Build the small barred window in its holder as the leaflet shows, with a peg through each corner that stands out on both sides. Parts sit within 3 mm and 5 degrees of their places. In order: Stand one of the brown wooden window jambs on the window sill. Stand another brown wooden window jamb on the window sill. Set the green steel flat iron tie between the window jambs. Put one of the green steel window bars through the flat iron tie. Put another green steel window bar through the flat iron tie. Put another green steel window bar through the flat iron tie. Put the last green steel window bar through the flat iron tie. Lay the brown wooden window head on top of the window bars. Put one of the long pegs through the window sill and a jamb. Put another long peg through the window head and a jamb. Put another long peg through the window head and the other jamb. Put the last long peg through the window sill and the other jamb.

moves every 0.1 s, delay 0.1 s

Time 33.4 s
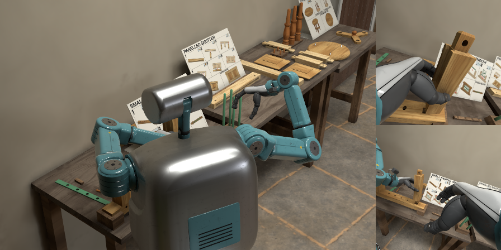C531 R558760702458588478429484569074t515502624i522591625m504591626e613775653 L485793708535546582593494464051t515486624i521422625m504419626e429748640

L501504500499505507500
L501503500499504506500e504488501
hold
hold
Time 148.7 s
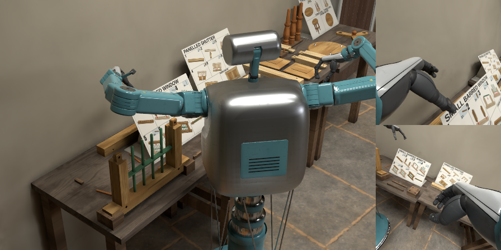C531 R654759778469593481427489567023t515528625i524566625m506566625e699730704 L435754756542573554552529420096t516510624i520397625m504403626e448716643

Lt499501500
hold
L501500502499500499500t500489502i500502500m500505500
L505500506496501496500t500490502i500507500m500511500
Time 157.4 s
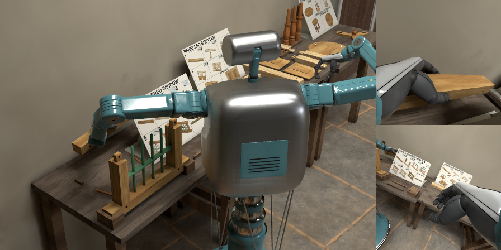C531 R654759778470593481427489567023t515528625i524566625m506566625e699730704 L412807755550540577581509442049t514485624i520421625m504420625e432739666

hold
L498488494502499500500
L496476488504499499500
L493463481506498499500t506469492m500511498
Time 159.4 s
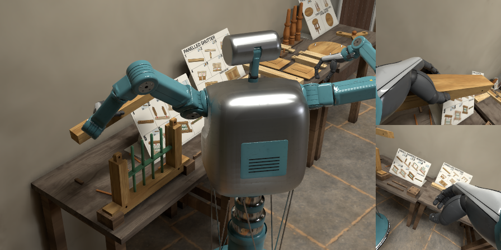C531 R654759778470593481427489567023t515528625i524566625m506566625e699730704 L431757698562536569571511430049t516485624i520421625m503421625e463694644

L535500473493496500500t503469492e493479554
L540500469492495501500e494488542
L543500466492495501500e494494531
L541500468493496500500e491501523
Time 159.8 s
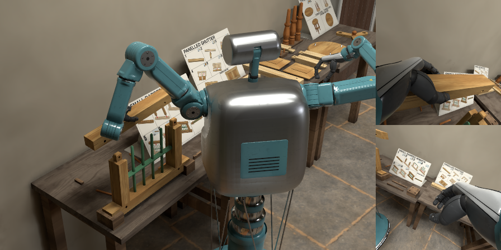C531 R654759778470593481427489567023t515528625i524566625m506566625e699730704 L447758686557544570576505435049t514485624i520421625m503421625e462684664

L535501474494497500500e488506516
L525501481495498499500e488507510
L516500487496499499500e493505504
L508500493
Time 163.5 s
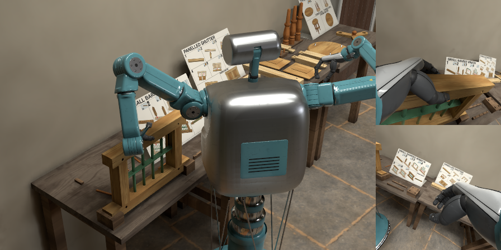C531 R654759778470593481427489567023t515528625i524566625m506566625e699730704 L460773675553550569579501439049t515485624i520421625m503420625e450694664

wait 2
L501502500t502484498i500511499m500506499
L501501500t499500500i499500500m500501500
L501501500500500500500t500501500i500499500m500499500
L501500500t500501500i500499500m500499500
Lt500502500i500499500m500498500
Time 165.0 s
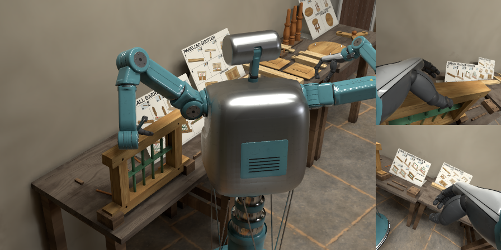C531 R654759778469593481427489567023t515528625i524566625m506566625e699730704 L457763671553550568579501438075t516498625i521408626m504408626e454690666

hold
hold
hold
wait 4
Lt500503500i499496500m500513497
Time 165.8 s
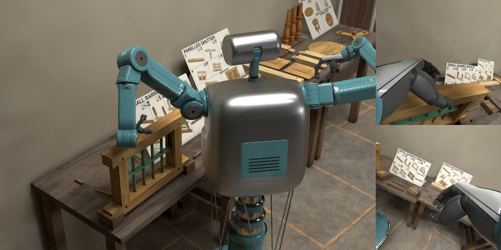C531 R654759778469593481427489567023t515528625i524566625m506566625e699730704 L456761670553550569579502438075t516498625i521408626m504409626e454689667

Lt500508500i497491500m501535482
Lt500512499i495488498m502542463
Lt500511498i496491498m502531454
hold
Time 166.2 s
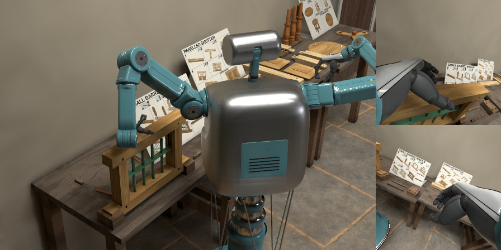C531 R654759778469593481427489567023t515528625i524566625m506566625e699730704 L456761670553550569579502438071t515506625i518398625m505443607e454690666

hold
Lt500501500
hold
hold
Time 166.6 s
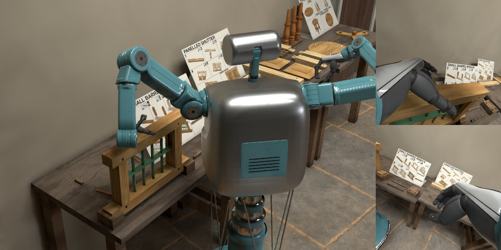C531 R654759778469593481427489567023t515528625i524566625m506566625e699730704 L456761670553550569579502438073t515513623i516394624m506456575e454690666

L498499505501503500500t500498501i500502501
L496499511502507501500
L495498518503511502500
L494497523505514502500
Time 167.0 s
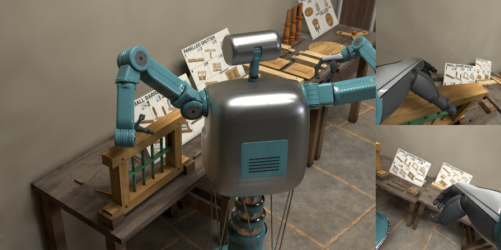C531 R654759778469593481427489567023t515528625i524566625m506566625e699730704 L456761672556549567576503435070t515511623i516395624m506456575e454689668

L492497526506517502500
L491497528506518502500
L491496529506518503500
L492496529506517503500
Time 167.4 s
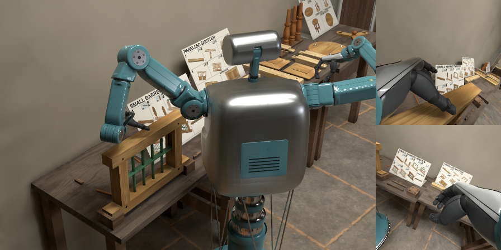C531 R654759778470593481427489567023t515528625i524566625m506566625e699730704 L453760682569546556558510419070t515511623i516397625m506456575e453689672

L492496529506517503500
L492497530506517502500
L492497530506518502500
L493497529506518503500e497504498
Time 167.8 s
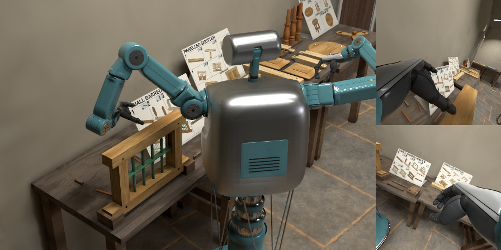C531 R654759778470593481427489567023t515528625i524566625m506566625e699730704 L450758694580545540535519408070t515511623i516397625m506456575e452689677

L494499529506517503500e497505491
L496503529505517503500e494508490
L499509529502518504500e491511495
L502516529500518506500e489511504
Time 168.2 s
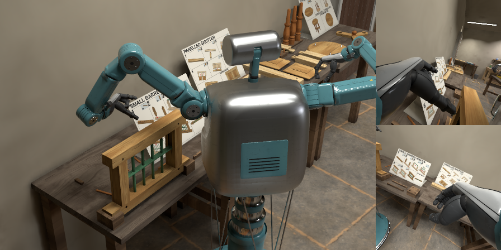C531 R654759778469593481427489567023t515528625i524566625m506566625e699730704 L448758705586546522509528404070t515511623i516397625m506456575e450692675

L508526527497516508500
L513535524495515509500
L516542521496513511500
L517545518497512514500
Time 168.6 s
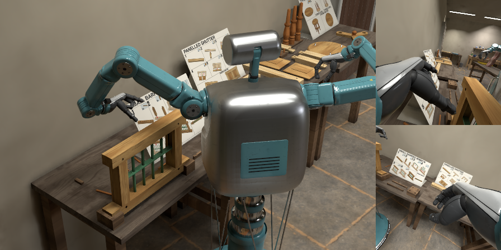C531 R654759778470593481427489567023t515528625i524566625m506566625e699729704 L451768715584554498483524404070t515511623i516397625m506456575e445696679

L519547514500511516500
L520548512502509517500
L519548510504508517500
L519548509504508518500
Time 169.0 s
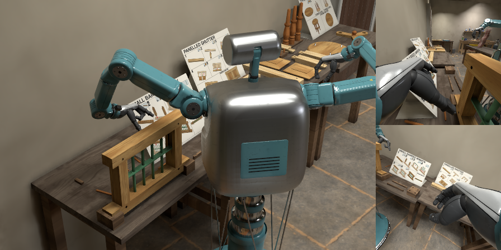C531 R654759778470593481427490567023t515528625i524566625m506566625e699730704 L458789722569570485463517409070t515511623i516397625m506456575e442702684

L519549509504508518500
L519549510504508518500
L519548510504508517500
L519547509504508517500
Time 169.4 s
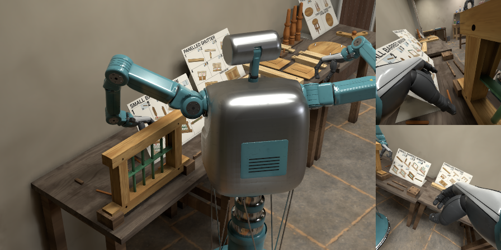C531 R654759778470593481427489567023t515528625i524566625m506566625e699730704 L465810725548586482449511415070t515511623i516397625m506456575e437709687

L517543508504507516500
L514537507504506514500
L510527505503504510500
L507517503502503506500
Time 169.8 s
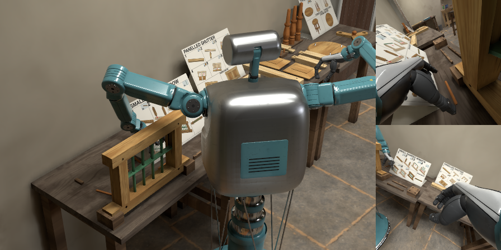C531 R654759778470593481427489567023t515528625i524566625m506566625e699730704 L472828729526595483439502421070t515511623i516397625m506456575e433721690

L504508502501501503500
L501503501
hold
hold
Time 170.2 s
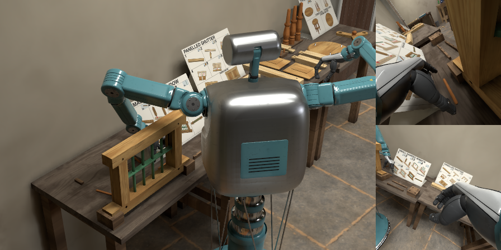C531 R654759778470593481427489567023t515528625i524566625m506566625e699730704 L473833730520597484437500423070t515511623i516397625m506456575e432724691

hold
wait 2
L502508499
L504517499
L504521498
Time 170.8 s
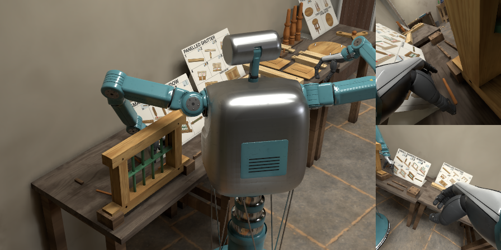C531 R654759778469593481427489567023t515528625i524566625m506566625e699729704 L474835730520597484437500423070t515511623i516397625m506456575e432726691

L504520498
L504516498
L503512499
L501507500
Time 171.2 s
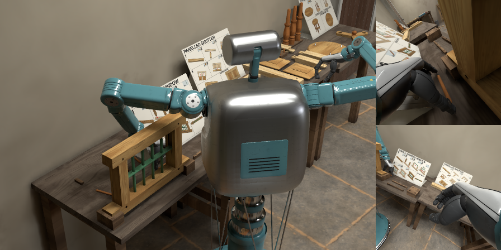C531 R654759778470593481427489567023t515528625i524566625m506566625e699730704 L475843729520597483437500423070t515511623i516397625m506456575e430734691

hold
hold
hold
Lt500492501i500505501
hold
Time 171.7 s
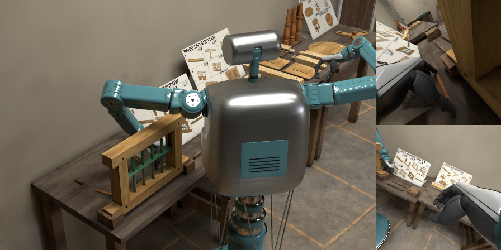C531 R654759778469593481427489567023t515528625i524566625m506566625e699729704 L475844729520597484437500422069t515510624i516397625m506456575e430736690

Li499504500
Lt499499500i499497499
Lt500496501i500499500m500500498
Lt500495501m500500497
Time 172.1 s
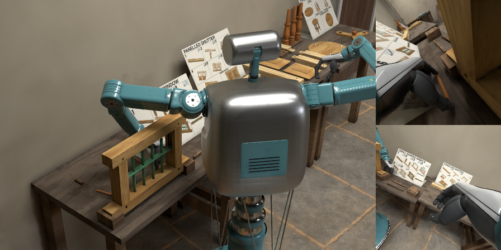C531 R654759778469593481427489567023t515528625i524566625m506566625e699729704 L475844729520597484437500422061t515506624i515403626m506456575e430736690

Lm500500497
Li500502500m500500497
Lt500498501m501500497
Li500503501
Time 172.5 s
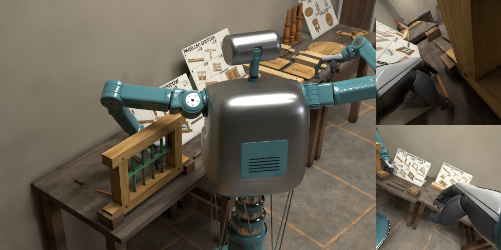C531 R654759778469593481427489567023t515528625i524566625m506566625e699730704 L475844729520597484437500422060t515503625i516401626m506456571e430736690

L497500497t500497500i500503501m500500498
L492500493
L487500491i500504501
L486500490
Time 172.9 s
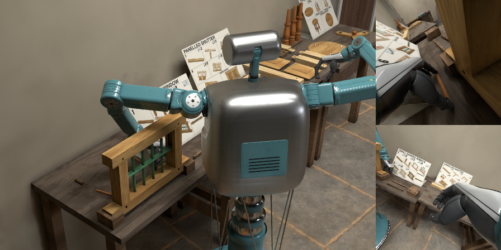C531 R654759778469593481427489567023t515528625i524566625m506566625e699730704 L473844727520597484437500423060t515503624i516401626m506456568e430735689

L486500490
L486500489
L485500489
L485500489
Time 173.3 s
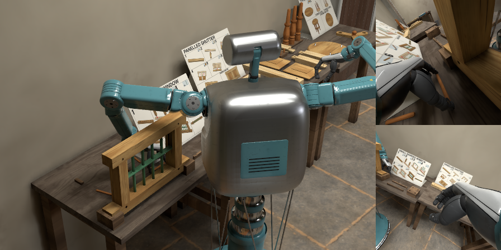C531 R654759778469593481427489567023t515528625i524566625m506566625e699730704 L467844723520597484437500422060t515504624i516402626m506456568e430734686

L487500491
L489500492
L493499494
L496500497500500501500
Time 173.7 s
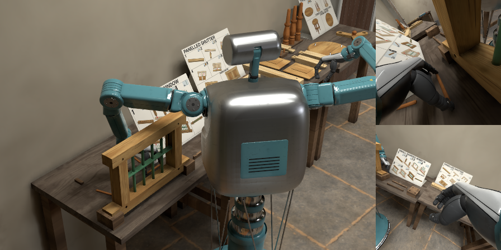C531 R654759778469593481427489567023t515528625i524566625m506566625e699729704 L462844719520597484437500422060t515504624i516402626m506456568e430732685

hold
hold
hold
Lt500498500i500501500
Lt500501500i500501500
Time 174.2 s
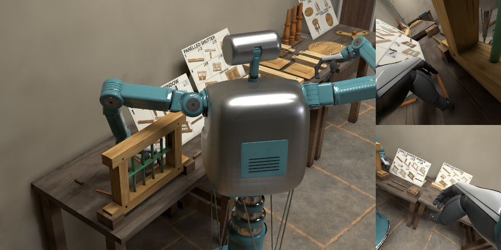C531 R654759778469593481427489567023t515528625i524566625m506566625e699729704 L462844719519597484437500423060t515504624i516402626m506456568e430732684

Li500499500
Lt500502500i500498500
Lt500502500i500498499
Lt500506499i500497499m500500502
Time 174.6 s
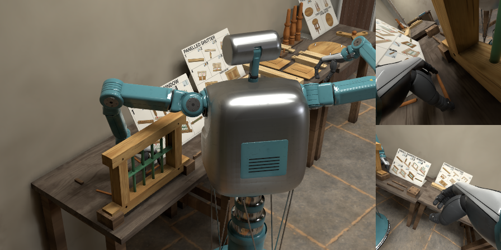C531 R654759778469593481427489567023t515528625i524566625m506566625e699730704 L462844719519597484437500423063t515506624i516400626m506456568e430732684

Li500496499m500500504
Lt500503500m500500504
Lm500500503
Li500498499m500500502
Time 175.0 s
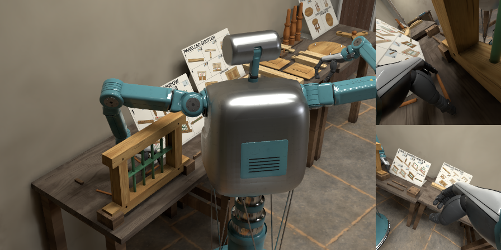C531 R654759778469593481427489567023t515528625i524566625m506566625e699730704 L462844719519597484437500423070t515511623i516398625m506456572e430732684

hold
Lm500500501
hold
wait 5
L499495501
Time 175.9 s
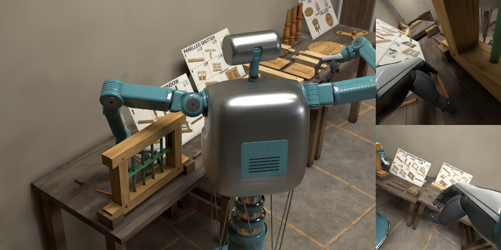C531 R654759778469593481427489567023t515528625i524566625m506566625e699730704 L462844719519597484437500423068t515511623i516400626m506456574e430732684

L498488502
L497482503
L497479503
L496480503
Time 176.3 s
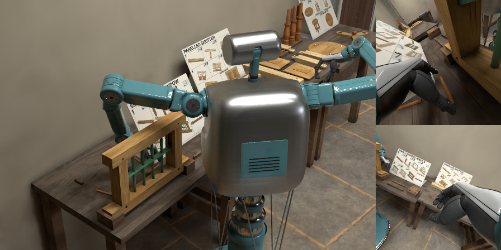C531 R654759778469593481427489567023t515528625i524566625m506566625e699730704 L461838719519597484437500422068t515511623i516400626m506456574e431727685

L497485503
L499491501
hold
L500499500
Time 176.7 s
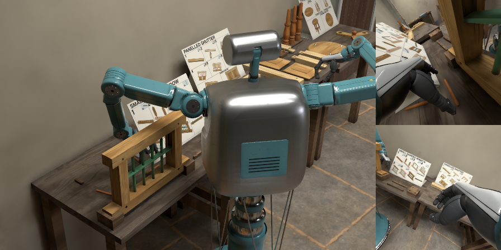C531 R654759778469593481427489567023t515528625i524566625m506566625e699729704 L460833720519597484437500423068t515511623i516400626m506456574e433721687

hold
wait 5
Le499503491
Le498507483
Le498508481
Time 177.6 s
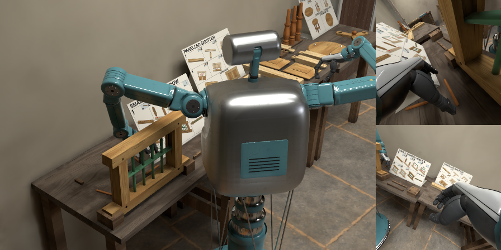C531 R654759778469593481427489567023t515528625i524566625m506566625e699730704 L460833720519597484437500423068t515511623i516400626m506456574e433721685

Le498508483
Le499508484
Le499508485
Le499509486
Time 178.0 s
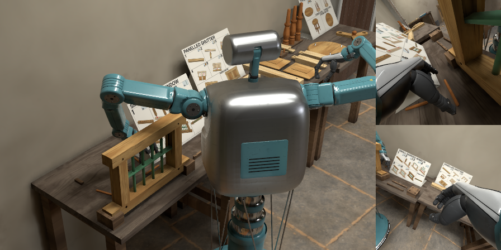C531 R654759778469593481427489567023t515528625i524566625m506566625e699730704 L460833720519597484437500423068t515511623i516400626m506456574e432724678

Le500508486
Le500509488
L500500500e500508488
Le501508486
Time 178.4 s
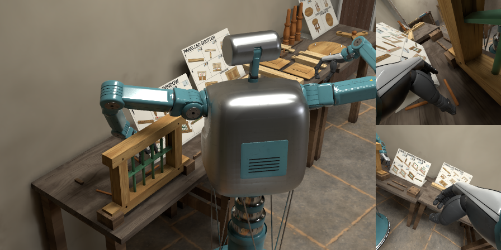C531 R654759778469593481427489567023t515528625i524566625m506566625e699730704 L460833720519597484437500423068t515511623i516400626m506456574e432728672

Le501509488
Le501509489
Le501508489
Le501509490
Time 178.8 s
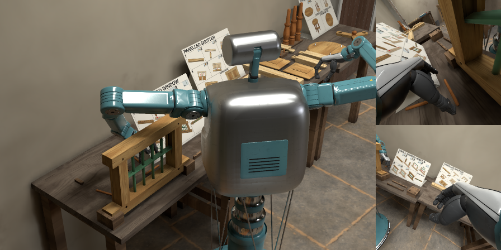C531 R654759778469593481427489567023t515528625i524566625m506566625e699730703 L460833720519597484437500423068t515511623i516400626m506456574e432731667

Le501508491
hold
hold
hold
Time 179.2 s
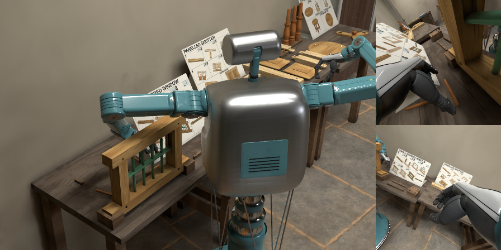C531 R654759778469593481427489567023t515528625i524566625m506566625e699729703 L460833720519597484437500423068t515511623i516400626m506456574e433734664

hold
hold
Lt500501500i500495498
Li500494498
Lt500501500
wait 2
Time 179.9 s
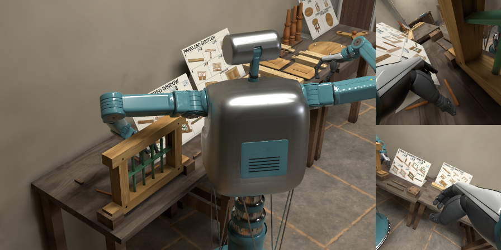C531 R654759778469593481427489567023t515528625i524566625m506566625e699729703 L460833720519597484437500423070t515512623i516397625m506456574e433734664

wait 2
L492495493t500494502i499505501
L482490486t500489502i499511501
L472485478499500499500t500488501i500511500e508489480
L466484476498500499500t500489500
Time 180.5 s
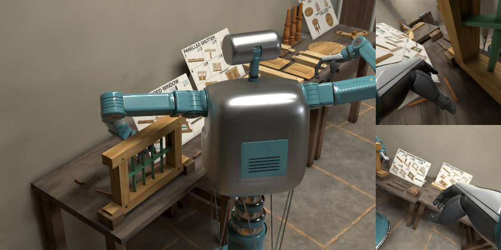C531 R654759778469593481427489567023t515528625i524566625m506566625e699729704 L456831718519597484437500423063t515507624i515404626m506456574e434732661

L458493484495499498500t500494499i500507491
L455506497491500497500t500497497i500511483
L462520517489502497500t500494492i501510484
L474528533490504498500t500489484i501509490
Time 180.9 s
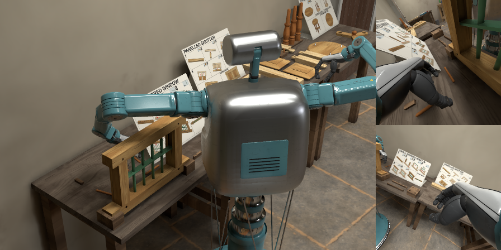C531 R654759778469593481427489567023t515528625i524566625m506566625e699730703 L440828711522595478437497422044t515496624i515418617m506456574e434733660

L492524545497508499500t500490484i501510497
L507516549504510500500t501490489i501510499
L513509547507510501500t501490496i500505500
L513507540508509501500t501490499i500505500
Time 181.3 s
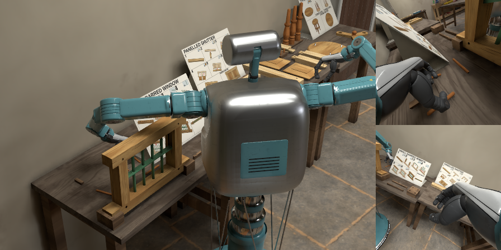C531 R654759778470593481427489567023t515528625i524566625m506566625e699730704 L435837727522593471430495429025t516483608i517430608m506456574e430747678

L510505529506507501500t501490499i500504500
L507503519504505500500t500502499i501502499
L503501509t500498498i501508497m500500498
L501500503t500501500i500501500m500500501
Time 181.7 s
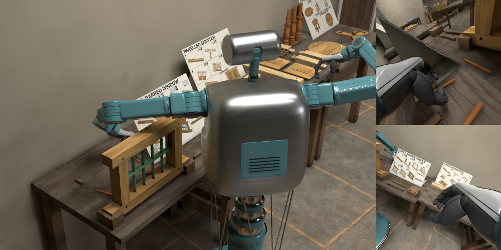C531 R654759778470593481427489567023t515528625i524566625m506566625e699730704 L439839740519595476423500437013t517473606i518435608m506456574e430753685

Lt501498501m500500501
L500500500t501497501
Lt500497499i500503499m500500499
Lt500498500i500500501m500500501
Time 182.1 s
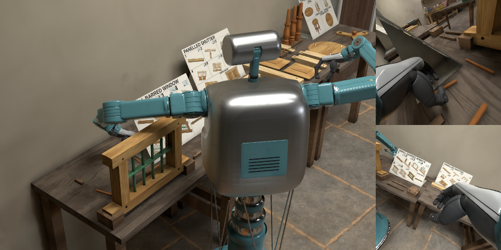C531 R654759778469593481427489567023t515528625i524566625m506566625e699730704 L439839741519595477422500437012t518473607i518436607m506457574e430753686

Lt500499500i500499500m500500501
Lm500500501
hold
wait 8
L500508501501500501500
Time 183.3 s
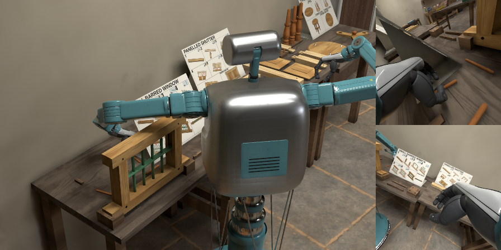C531 R654759778469593481427489567023t515528625i524566625m506566625e699730704 L439839741519595477422500437009t518470606i518436607m506457575e430753686

L501516501
L501520501
L500518501
L500515500
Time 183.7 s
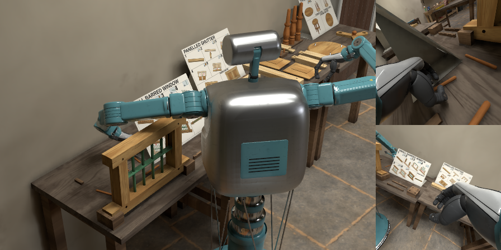C531 R654759778469593481427489567023t515528625i524566625m506566625e699730704 L439845741518596478422500437009t518470606i518436607m506457575e431756688

L501511500
L500506500
hold
Li499499502
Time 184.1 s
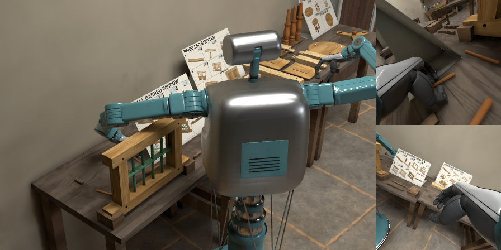C531 R654759778469593481427489567023t515528625i524566625m506566625e699730704 L440848741519596478422501437009t518470606i518437606m506457575e431759690

hold
L499503499
Lt500495500i500504501
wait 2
Lt500498500i500504501
Li500504501
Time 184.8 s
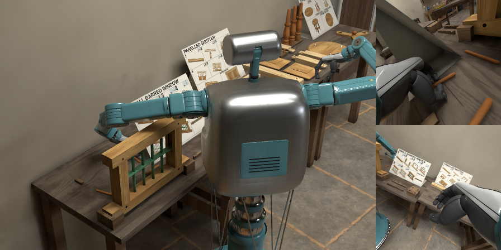C531 R654759778469593481427489567023t515528625i524566625m506566625e699730704 L439849741518596478422501437003t518466606i518440607m506457575e431759690

Lt500498500i500504501
Lt500498500i500504501
Lt500501499i500501500
Lt500499498i500502498m500500498
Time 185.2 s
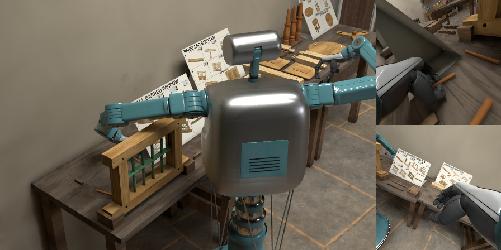C531 R654759778469593481427489567023t515528625i524566625m506566625e699730704 L439848742519596478422501437000t518464607i519444608m506457575e431759690

Lt501496497i501504497m500500497
Lt501495497m500500497
Lt501494498i501505498m500500497
Lm500500497
